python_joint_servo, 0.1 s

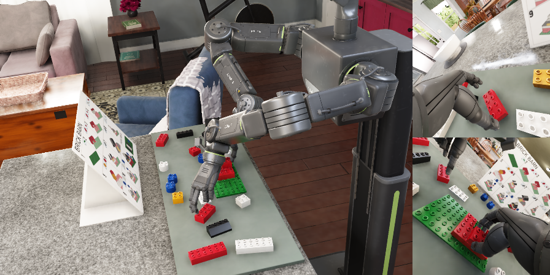R joints 102 21 -126 126 42 -73 120, 426 -38 59, 0 0 -100, 100 2 0, 25, tips 13 21 104, 20 59 105, 6 59 104, -9 36 47, -18 35 43. L joints 101 27 -124 102 61 -80 128, 541 155 67, 0 0 -100, -71 -70 0, 77, tips 13 6 104, 20 -84 105, 6 -84 105, -8 -34 56, -18 -33 50. Torso joints 811. Base. Camera 670 1156 853, -13 -86 -50, -97 21 -9
right.servo_j([1.776, 0.361, -2.195, 2.205, 0.731, -1.268, 2.095])
right.gripper.move(0.025)
right.move_thumb(0.013, 0.021, 0.104)
right.move_index(0.020, 0.059, 0.105)
right.move_middle(0.006, 0.059, 0.104)
right.move_ring(-0.009, 0.036, 0.047)
right.move_little(-0.018, 0.035, 0.043)
left.servo_j([1.765, 0.463, -2.169, 1.786, 1.063, -1.397, 2.241])
left.gripper.move(0.077)
left.move_thumb(0.013, 0.006, 0.104)
left.move_index(0.020, -0.084, 0.105)
left.move_middle(0.006, -0.084, 0.105)
left.move_ring(-0.008, -0.034, 0.056)
left.move_little(-0.018, -0.033, 0.050)
torso.move(0.811)
base.move(0.000, 0.000, 0.000)

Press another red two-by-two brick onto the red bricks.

right.servo_j([1.749, 0.352, -2.205, 2.185, 0.712, -1.269, 2.107])
right.gripper.move(0.010)
right.move_thumb(0.016, 0.059, 0.086)
right.move_index(0.018, 0.038, 0.099)
right.move_middle(0.005, 0.039, 0.097)
right.move_ring(-0.009, 0.036, 0.046)
left.servo_j([1.765, 0.463, -2.168, 1.783, 1.064, -1.395, 2.238])
left.move_little(-0.017, -0.033, 0.050)
